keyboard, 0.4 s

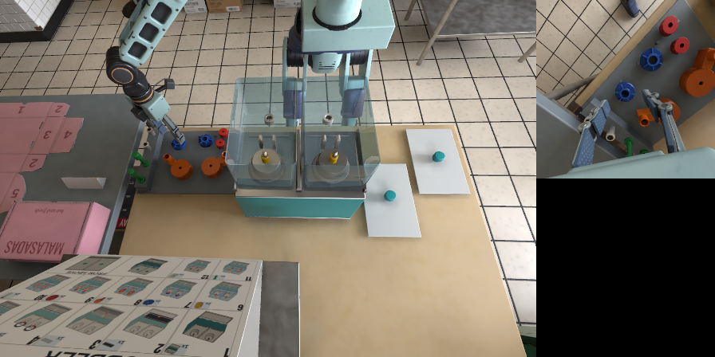R -384 701 498, 0 100 -1, 84 -1 -54, 72. Base. Camera 780, -7 91 41, 100 7 0

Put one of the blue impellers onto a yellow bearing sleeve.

> d1 f38 w2
